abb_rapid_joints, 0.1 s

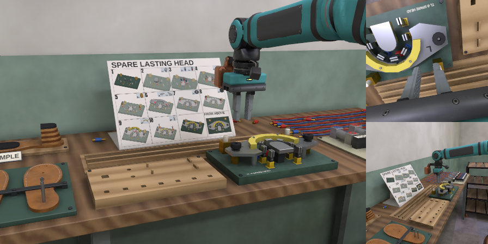R joints 59 8 90 1 82 -4, 414 -581 119, 0 1 -100, 82 57 1, 25. Base. Camera 348 403 379, 23 -93 -28, -97 -24 2
MoveAbsJ [58.9,8.0,90.0,0.5,82.0,-3.9], vmax, fine, tool0;
g_MoveTo 24.5;
Set_base [0.0,0.0,0.0];

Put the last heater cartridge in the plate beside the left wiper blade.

MoveAbsJ [62.6,2.6,93.7,0.5,83.9,-7.7], vmax, fine, tool0;
g_MoveTo 61.8;
Set_base [0.1,-0.1,0.0];
